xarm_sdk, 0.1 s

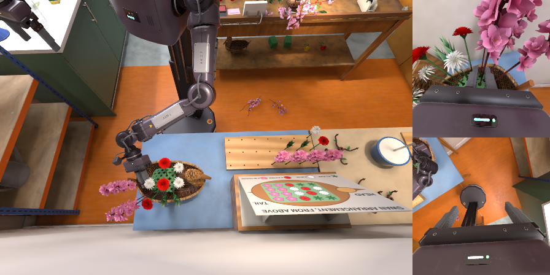R 401 -192 536, 0 0 -100, 0 -100 0, 110. L 654 197 148, 61 61 -50, 37 -78 -50, 15. Base. Camera 659 493 960, -34 -16 -92, -39 92 -2
right.set_servo_cartesian([401.5, -192.4, 536.3, 179.7, -0.1, 0.0])
right.set_gripper_position(850)
left.set_servo_cartesian([653.8, 197.2, 147.5, -135.2, -44.8, -9.7])
left.set_gripper_position(119)
base.move(0.0, 0.0, 0.0)

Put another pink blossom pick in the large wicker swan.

right.set_servo_cartesian([401.2, -192.6, 536.4, 179.7, -0.1, 0.0])
left.set_servo_cartesian([653.9, 197.0, 147.8, -135.2, -45.0, -9.6])
base.move(0.1, -0.1, 0.0)
